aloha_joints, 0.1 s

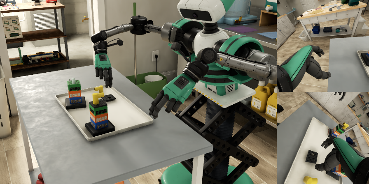R joints 113 65 -100 100 122 -64 -53, 511 -206 101, 3 0 -100, 16 99 0, 71, tips 15 3 124, 24 89 125, 7 89 125, -10 40 66, -21 39 59. L joints 56 93 -26 120 80 -66 67, 510 346 209, 19 -36 -91, -89 -45 -1, 71, tips 15 -3 124, 24 -90 125, 6 -90 125, -10 -41 66, -21 -39 60. Torso joints 181. Base. Camera 962 1161 685, -38 -83 -41, -91 42 -1
[0.982, 1.630, -0.460, 2.100, 1.405, -1.153, 1.163, 0.74, 0.015, -0.003, 0.124, 0.024, -0.090, 0.125, 0.006, -0.090, 0.125, -0.010, -0.041, 0.066, -0.021, -0.039, 0.060, 1.968, 1.133, -1.737, 1.747, 2.135, -1.114, -0.929, 0.74, 0.015, 0.003, 0.124, 0.024, 0.089, 0.125, 0.007, 0.089, 0.125, -0.010, 0.040, 0.066, -0.021, 0.039, 0.059, 0.181, 0.000, 0.000, 0.000]

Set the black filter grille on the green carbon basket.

[0.979, 1.627, -0.462, 2.099, 1.401, -1.151, 1.164, 0.75, 0.015, -0.003, 0.124, 0.024, -0.090, 0.125, 0.006, -0.090, 0.125, -0.010, -0.041, 0.066, -0.021, -0.039, 0.060, 1.907, 1.078, -1.746, 1.668, 2.195, -1.169, -1.125, 0.74, 0.015, 0.003, 0.124, 0.024, 0.089, 0.125, 0.007, 0.090, 0.125, -0.010, 0.040, 0.066, -0.021, 0.039, 0.059, 0.182, 0.000, 0.000, 0.000]
